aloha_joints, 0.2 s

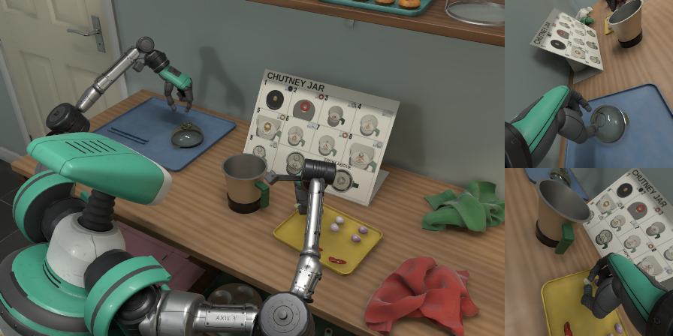R joints 128 57 -76 94 106 -76 -12, 620 -191 69, 1 0 -100, 61 79 1, 0, tips 18 35 106, 18 57 108, 6 44 63, -10 42 57, -22 41 51. L joints 139 59 -81 64 115 -94 -40, 629 367 131, -2 0 -100, -59 80 1, 16, tips 15 -25 124, 15 -68 125, 6 -44 74, -10 -40 66, -21 -39 60. Torso joints 36. Base. Camera -91 -828 878, 53 62 -58, 76 -65 0
[2.432, 1.029, -1.415, 1.114, 2.003, -1.645, -0.695, 0.17, 0.015, -0.025, 0.124, 0.015, -0.068, 0.125, 0.006, -0.044, 0.074, -0.010, -0.040, 0.066, -0.021, -0.039, 0.060, 2.234, 0.998, -1.327, 1.643, 1.849, -1.327, -0.212, 0.01, 0.018, 0.035, 0.106, 0.018, 0.057, 0.108, 0.006, 0.044, 0.063, -0.010, 0.042, 0.057, -0.022, 0.041, 0.051, 0.036, 0.000, 0.000, 0.000]

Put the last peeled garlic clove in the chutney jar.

[2.429, 1.031, -1.416, 1.115, 2.003, -1.643, -0.695, 0.16, 0.015, -0.025, 0.124, 0.015, -0.068, 0.125, 0.006, -0.044, 0.074, -0.010, -0.040, 0.066, -0.021, -0.039, 0.060, 2.313, 0.901, -1.307, 1.587, 1.880, -1.397, -0.171, 0.00, 0.018, 0.040, 0.104, 0.020, 0.051, 0.105, 0.006, 0.045, 0.062, -0.010, 0.044, 0.056, -0.022, 0.042, 0.051, 0.036, 0.000, 0.000, 0.000]
